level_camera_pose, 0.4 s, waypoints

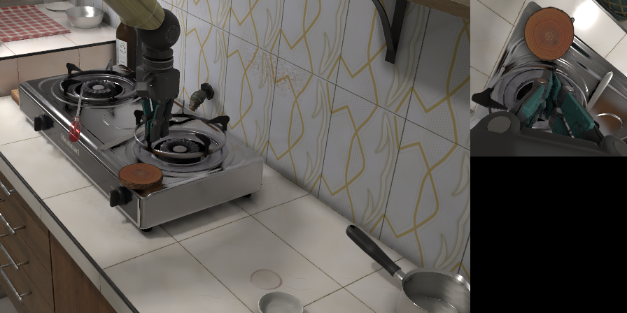R -124 646 1289, 0 100 0, -82 0 58, 3. Camera 836, 4 48 88, 100 -8 0
R469661572500600500418500558003

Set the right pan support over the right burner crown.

R469664573501600501419500559000
